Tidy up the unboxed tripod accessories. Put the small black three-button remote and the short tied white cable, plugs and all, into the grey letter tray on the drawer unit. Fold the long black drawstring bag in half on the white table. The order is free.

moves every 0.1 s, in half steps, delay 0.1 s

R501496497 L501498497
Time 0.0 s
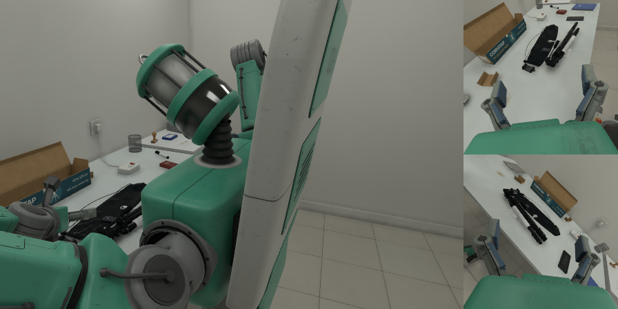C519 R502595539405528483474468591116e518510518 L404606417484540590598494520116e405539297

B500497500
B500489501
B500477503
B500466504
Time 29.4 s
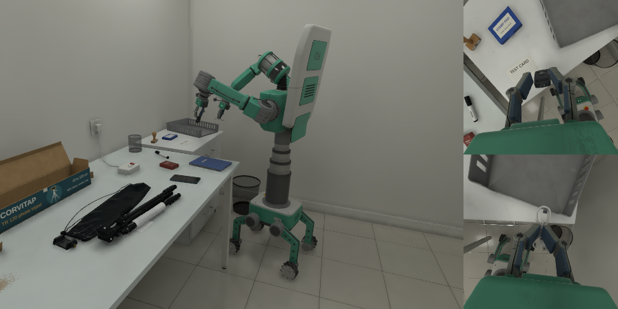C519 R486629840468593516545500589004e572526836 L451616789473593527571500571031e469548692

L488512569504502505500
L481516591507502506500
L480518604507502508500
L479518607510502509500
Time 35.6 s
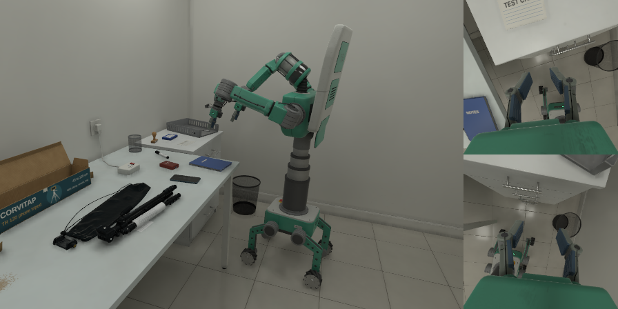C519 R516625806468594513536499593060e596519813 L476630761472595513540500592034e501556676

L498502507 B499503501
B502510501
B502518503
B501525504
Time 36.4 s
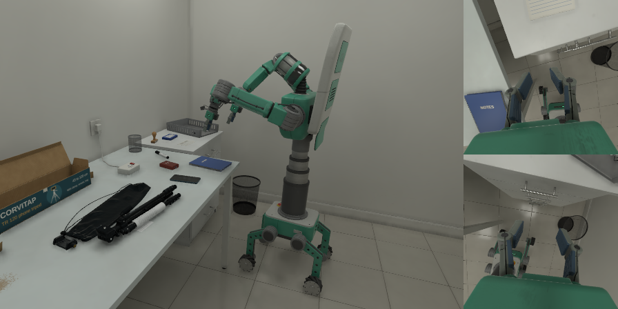C519 R506625788468594512534500594060e588519797 L467630743472595511537500593034e497556657

B501553508
B501558509
B501562510
B501565511
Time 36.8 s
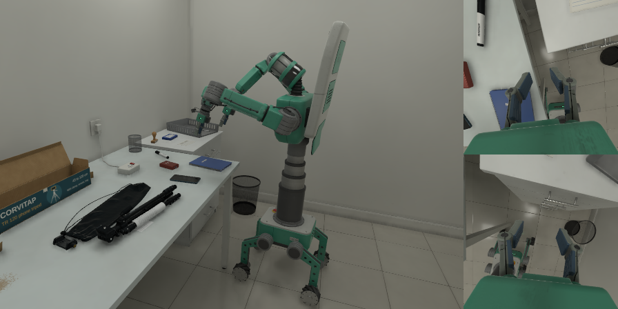C519 R491625760468594511531500595060e572519769 L454630713471595510535500594034e485556626

B501568511
B501570511
B501570511
B501571511
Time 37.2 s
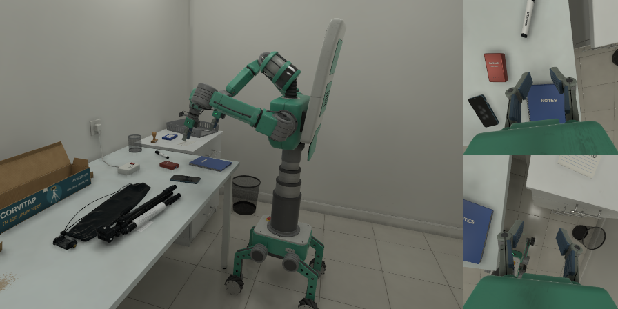C519 R477625732468594510528500596060e560519748 L441630684471595510532500595034e476556603

B501571511
B501569511
B500567511
B500565511
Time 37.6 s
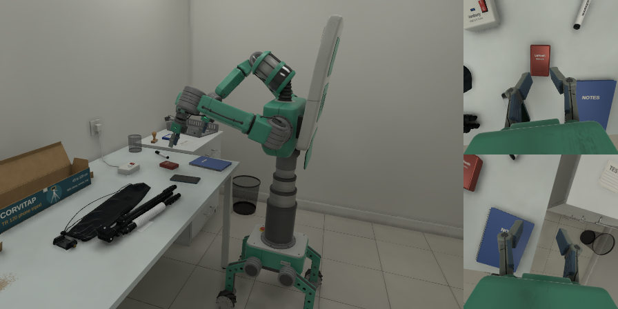C519 R462625699467594509525500597060e544519718 L428630650471595509528500596034e466556570

B501563510
B501559509
B501554509
B501549508
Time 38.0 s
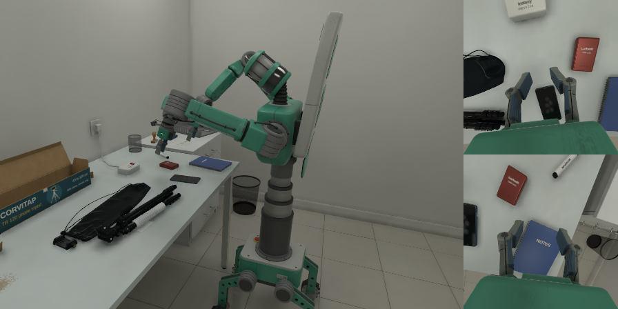C519 R450625670467594508522499597060e532519691 L417631620471595508526500597034e458556541

B501543507
B501537506
B501531505
B500525504
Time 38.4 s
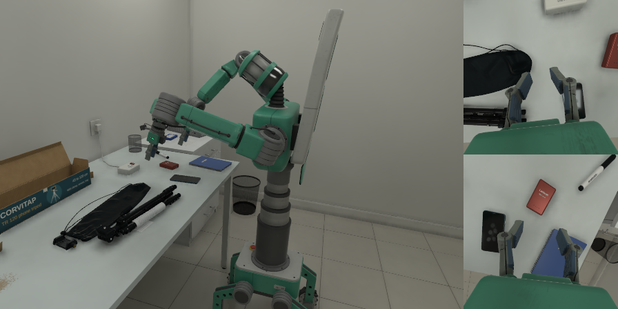C519 R443625650467594507520499598060e523519672 L411630600470595508524500597034e452556520

B500518503
B500510502
hold
hold
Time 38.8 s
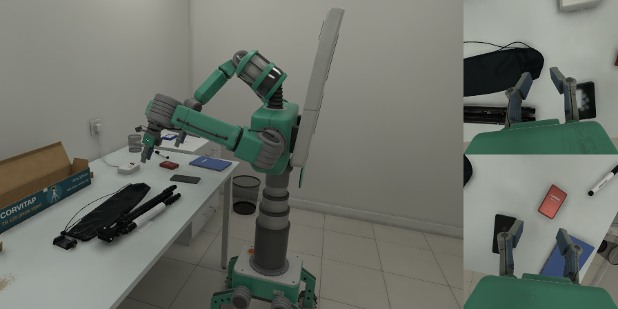C519 R440625642467594507519499598060e520519664 L408631592470595507523500597034e450556511

hold
hold
hold
L500500496
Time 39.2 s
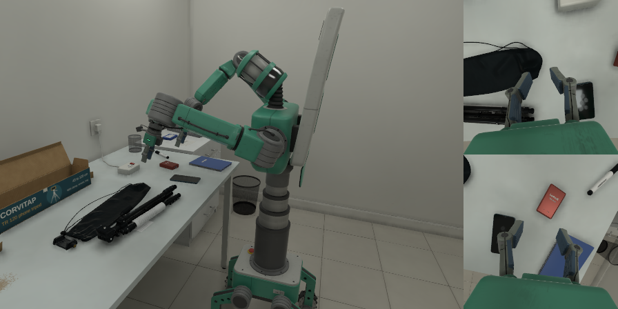C519 R440625644467594507520500598060e520519664 L409630593470595507523500597034e450556511

L499512498
L498530501
R503498501 L492558501500502500500
L487580501
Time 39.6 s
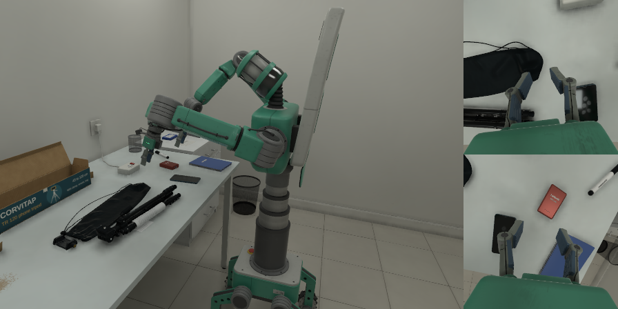C519 R440625643467594507519500598060e519519663 L408636593470595507523500597034e450558511

L487588501
L487586499501502502500
L489568500
L492546501
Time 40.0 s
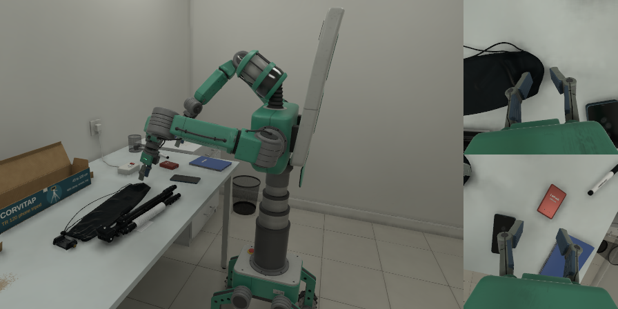C519 R440625643467594507519500598060e519519664 L405655593470595507524500597034e448569515

L494524502
L498512501
L498502501
hold
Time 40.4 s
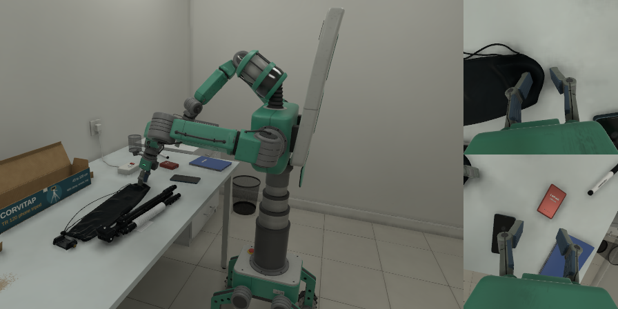C519 R440625643467594507519500598060e520519664 L403660593470595507524500597034e447573517

hold
L504502499500500500483
hold
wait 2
L504500499502500499500
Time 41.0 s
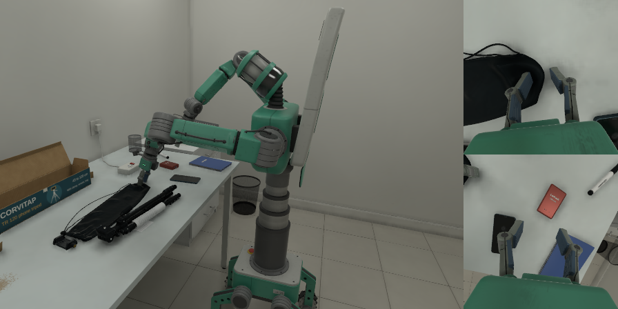C519 R440625643467594507519500598060e519519664 L403661593470595507524501597033e447573517

L503500501502500499497
hold
hold
L504500499500500500492
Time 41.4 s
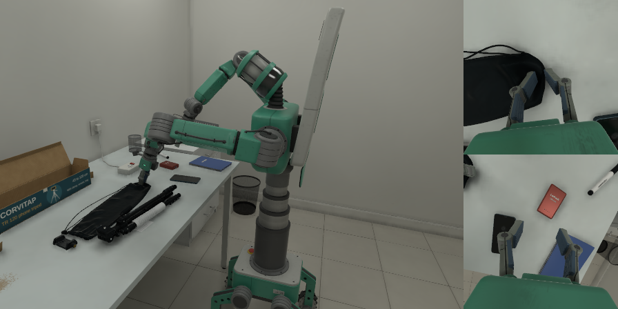C519 R440625643467594507519500598060e519519664 L403661594470595508524500597016e447574517

L504500499500500500492
hold
L504500499500500500495
hold
